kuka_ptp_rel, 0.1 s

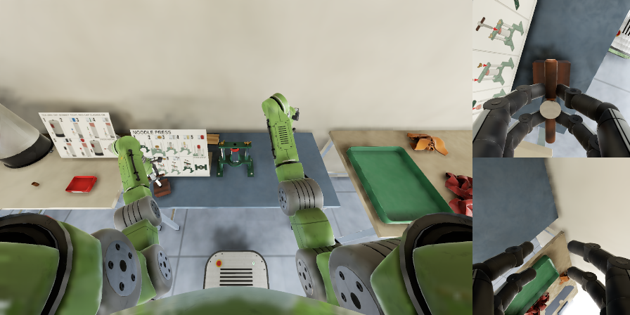R joints -7 6 70 34 -5 -99 58, 687 -268 361, 47 -53 -71, 73 -22 65, 40, tips 18 -28 146, 18 28 146, -18 28 146, -18 -28 146. L joints 29 3 56 36 39 -117 29, 502 433 152, 1 0 -100, -94 -34 -1, 7, tips 18 10 146, 18 -12 147, -18 -12 146, -18 11 145. Torso joints 810. Base. Head 0 54. Camera 107 1 886, 58 0 -82, 0 -100 0

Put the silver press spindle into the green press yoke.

L: PTP_REL {A1 -1.86, A2 -0.57, A3 1.78, A4 -0.32, A5 0.75, A6 -1.34, A7 2.62}
L: GRIP(0.0)
